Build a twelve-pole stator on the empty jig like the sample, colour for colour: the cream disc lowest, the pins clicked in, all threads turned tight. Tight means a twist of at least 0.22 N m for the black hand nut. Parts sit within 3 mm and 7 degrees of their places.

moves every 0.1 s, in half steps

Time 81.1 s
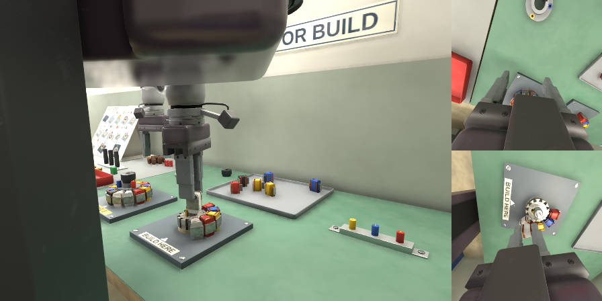C510 R478542368501600500535500593023e471417379 L439540458500600500591500460071e426436408

R458514488500478502500
R478514494500488502500
hold
R498500500500498500500
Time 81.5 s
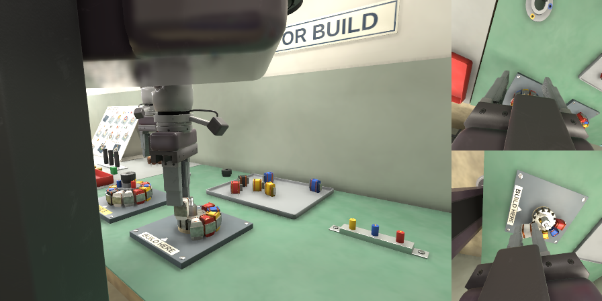C510 R472544366500600500526500597023e464419376 L439540458500600500591500460071e426436408

Re490504520
Re490506520
R500500496
hold
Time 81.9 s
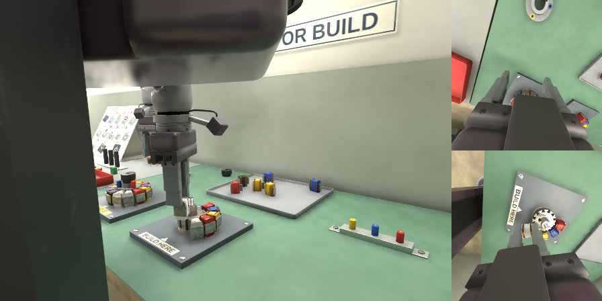C510 R472544366500600500525500597023e463419378 L439540458500600500591500460071e426436408

hold
hold
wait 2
R502500500
hold
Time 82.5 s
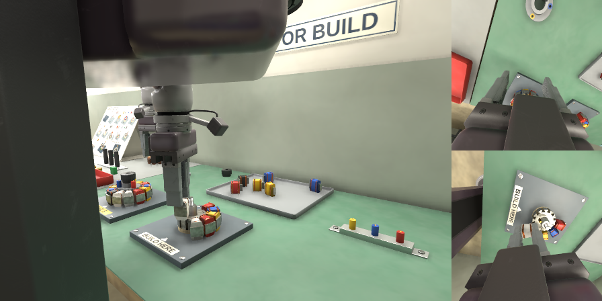C510 R472544367500600500525500597023e463420378 L439540458500600500591500460071e426436408

hold
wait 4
R500500498
R500504496
R498508496
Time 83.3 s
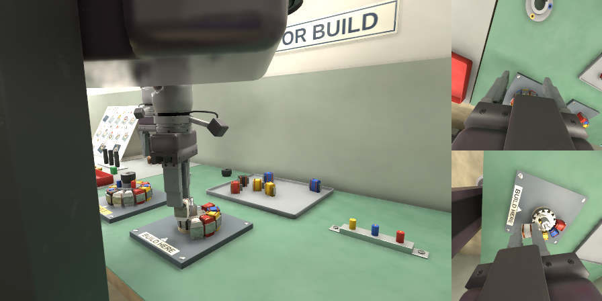C510 R472545366500600500525500597023e463420378 L439540458500600500591500460071e426436408

R498510496
R500510498
R502508498
R502508498
